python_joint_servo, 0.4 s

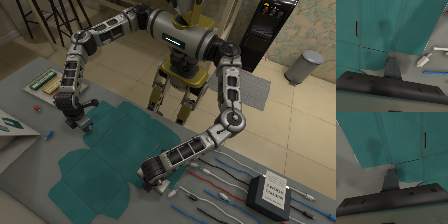R joints 82 21 -90 61 84 -84 42, 563 -142 862, 0 0 -100, 3 100 0, 0. L joints 80 32 -85 60 82 -85 26, 571 250 862, 0 0 -100, 3 100 0, 0. Torso joints 389. Base. Camera 684 328 1579, -49 -26 -83, -57 82 8
right.servo_j([1.428, 0.369, -1.564, 1.066, 1.475, -1.472, 0.732])
right.gripper.move(0.000)
left.servo_j([1.390, 0.563, -1.481, 1.047, 1.439, -1.490, 0.456])
left.gripper.move(0.000)
torso.move(0.389)
base.move(0.000, 0.000, 0.000)

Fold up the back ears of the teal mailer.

right.servo_j([1.432, 0.355, -1.560, 1.065, 1.474, -1.477, 0.743])
left.servo_j([1.392, 0.556, -1.477, 1.056, 1.438, -1.495, 0.471])
